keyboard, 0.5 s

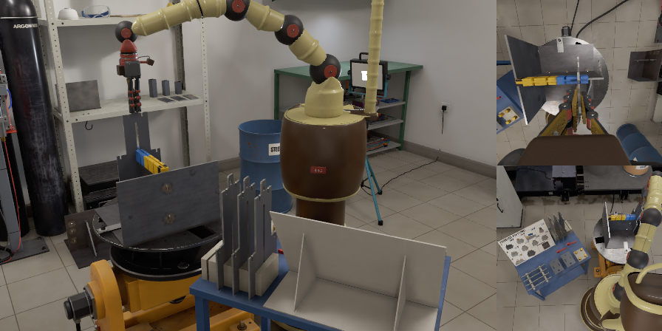R -444 392 1743, 0 100 1, -55 -1 84, 5. Base. Camera 1439, 0 34 94, 100 1 0

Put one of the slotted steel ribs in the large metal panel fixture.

> f82 x5
